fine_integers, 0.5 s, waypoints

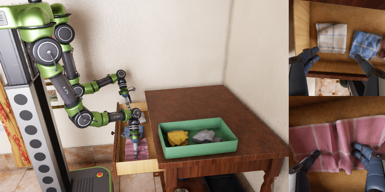R 438 -92 634, 0 1 -100, 13 99 1, 87, tips 0 -52 146, 12 52 147, -12 52 147. L 443 286 762, 21 -2 -98, -8 -100 0, 90, tips 0 54 146, 12 -53 147, -12 -52 147. Base. Camera 363 -1187 1542, 12 89 -43, 99 -16 -5
43803,-9226,63442,2118,31323,113,8657,0,-5173,14629,1152,5165,14740,-1151,5223,14747,44254,28557,76236,31122,-1304,3318,8951,0,5418,14564,1151,-5251,14695,-1152,-5234,14688,0,0,0

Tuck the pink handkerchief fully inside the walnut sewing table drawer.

43799,-9226,63218,2115,31338,110,2397,0,-2348,14257,1151,2649,14504,-1152,2658,14513,44270,28562,76196,31126,-1305,3310,8971,0,5405,14593,1152,-5244,14697,-1152,-5272,14685,3,1,0
